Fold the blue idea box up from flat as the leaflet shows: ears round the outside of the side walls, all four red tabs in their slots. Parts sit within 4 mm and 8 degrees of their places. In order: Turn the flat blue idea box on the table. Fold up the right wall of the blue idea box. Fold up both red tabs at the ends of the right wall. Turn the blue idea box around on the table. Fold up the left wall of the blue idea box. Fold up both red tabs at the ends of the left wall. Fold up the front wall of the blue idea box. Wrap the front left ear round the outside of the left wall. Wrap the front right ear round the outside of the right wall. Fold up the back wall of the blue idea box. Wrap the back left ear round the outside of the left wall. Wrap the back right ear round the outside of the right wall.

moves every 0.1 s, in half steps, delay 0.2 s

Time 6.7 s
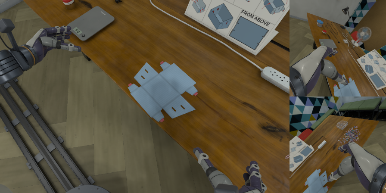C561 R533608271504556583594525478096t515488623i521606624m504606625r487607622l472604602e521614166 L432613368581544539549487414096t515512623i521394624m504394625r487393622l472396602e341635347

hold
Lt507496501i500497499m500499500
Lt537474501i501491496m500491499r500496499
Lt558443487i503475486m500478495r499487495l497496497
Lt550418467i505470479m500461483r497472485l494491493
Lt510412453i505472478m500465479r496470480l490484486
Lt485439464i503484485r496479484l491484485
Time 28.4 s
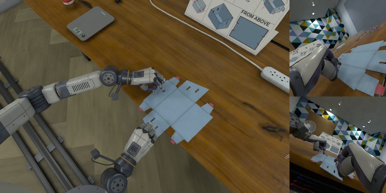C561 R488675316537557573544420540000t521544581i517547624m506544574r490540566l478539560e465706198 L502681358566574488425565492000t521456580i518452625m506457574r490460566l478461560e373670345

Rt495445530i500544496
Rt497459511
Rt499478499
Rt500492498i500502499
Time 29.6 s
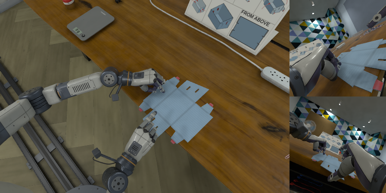C561 R489677318537557573544420540071t515488623i515605624m506544574r490540566l478538560e468705198 L502684358566574488425565493000t521456580i518452625m506457574r490460566l478461560e374672344

R520490520e516492520
R516476514e518492520 Li500502499
R510464508e520490522 L502518500i500503499
R512454512498500500500e528486532
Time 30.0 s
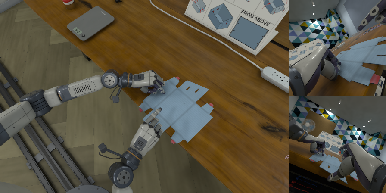C561 R493677322538557573545420540072t516488623i515605624m506544574r490540566l478538560e473703202 L502686358567574488426566492000t521456580i517450625m506457574r490460566l478461560e374674343

R520454520496500502500e532480540 Li500502499
R528458528494500502500t499501500e534476546 Li500503499
R536466536494500504500e540470546
R540478540494500504500e556460542
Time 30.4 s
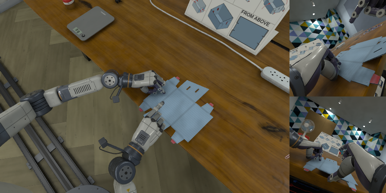C561 R495669324537558572545421541073t516487622i515605624m506544574r490540566l478538560e477701207 L502686358567573488426566492000t521456580i517451625m506457574r490460566l478461560e374674343

R544488542492500504500t499502500e556456536 Li500503499
R544500542492500502500e538466530 Li500504499
R542510540494500502500e520476526
R536520536496500504500t500503501e510486520
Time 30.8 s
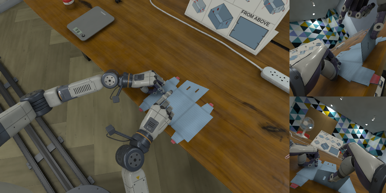C561 R503663332536563569547424544072t515488622i515605624m506544574r490540566l478538560e488693216 L502686358567573488426566492000t521456580i517451625m506457574r490460566l478461560e374674343

R532528532496500504500e506490514 Li501505498
R524530524496500502500t500503501
R518530518
R514530514t500501500 Li500503499
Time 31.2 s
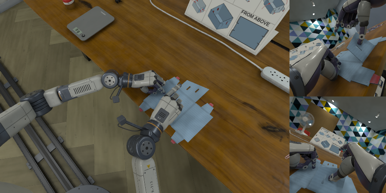C561 R511667339534566567549427547069t515490623i515605624m506544574r490540566l478538560e491689220 L502686358567573488426566492000t521456580i517450625m506457574r490460566l478461560e374674343

R514528512
R510518508
Li500505499
R502504502t501500500
